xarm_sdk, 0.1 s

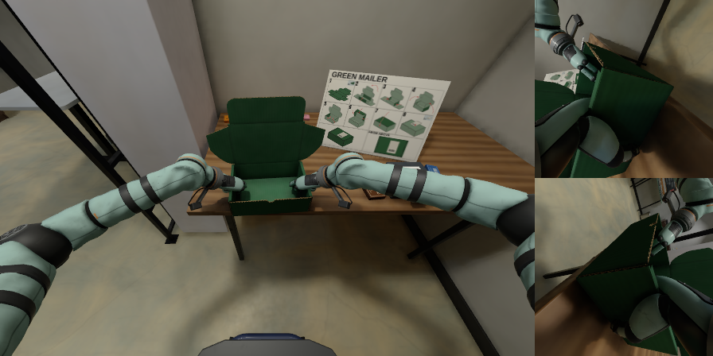R 586 -121 799, 43 -6 -90, 10 99 -2, 10, tips 11 28 103, 17 46 105, 3 56 104. L 581 106 798, 43 8 -90, -11 99 3, 6, tips 12 -24 103, 17 -42 105, 3 -44 104. Base. Head 0 34. Camera 201 0 1278, 68 0 -74, 0 -100 0
right.set_servo_cartesian([585.7, -120.6, 799.4, -178.8, 25.7, 174.6])
right.set_gripper_position(102)
right.move_thumb(10.7, 28.4, 102.9)
right.move_index(17.3, 45.6, 105.1)
right.move_middle(3.5, 55.6, 104.4)
left.set_servo_cartesian([581.4, 106.0, 798.3, 177.9, 25.5, -174.6])
left.set_gripper_position(65)
left.move_thumb(11.7, -24.2, 103.4)
left.move_index(17.0, -41.8, 105.1)
left.move_middle(3.4, -44.2, 103.8)
base.move(0.0, 0.0, 0.0)
head.move(-0.1, 34.1)

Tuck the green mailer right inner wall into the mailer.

right.set_servo_cartesian([606.6, -135.3, 798.6, -178.0, 25.7, 173.3])
right.set_gripper_position(0)
right.move_thumb(13.3, 35.5, 101.1)
right.move_index(17.2, 38.8, 102.6)
right.move_middle(3.5, 55.5, 104.4)
left.set_servo_cartesian([607.2, 90.5, 796.3, 177.9, 25.5, -175.6])
left.set_gripper_position(2)
left.move_thumb(13.4, -32.8, 101.3)
left.move_index(16.6, -35.0, 102.4)
left.move_middle(3.4, -44.0, 102.9)
base.move(0.0, -0.2, 0.0)
